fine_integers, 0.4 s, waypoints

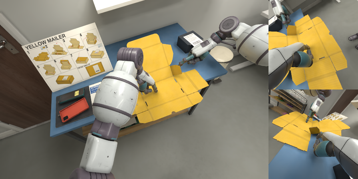R 821 -263 791, 3 13 -99, 18 97 13, 0, tips 36 102 107, 33 158 133, 8 54 93. L 728 129 827, -7 44 -89, -14 88 45, 0, tips 37 -102 108, 31 -162 135, 8 -54 93. Base. Camera 377 206 1426, 55 -8 -83, -33 -94 -12
82144,-26282,79067,2927,31050,2036,0,3630,10218,10709,3259,15814,13292,837,5446,9286,72808,12905,82710,2348,-30097,-7111,0,3678,-10212,10763,3062,-16205,13531,810,-5441,9323,0,0,0

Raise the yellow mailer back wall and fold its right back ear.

78127,-26271,83451,2888,31292,-14,0,3639,10210,10788,3293,15882,13363,824,5431,9365,72667,12872,81940,2365,-29875,-7845,0,3631,-10216,10797,3152,-16380,13358,809,-5440,9314,3,-2,2
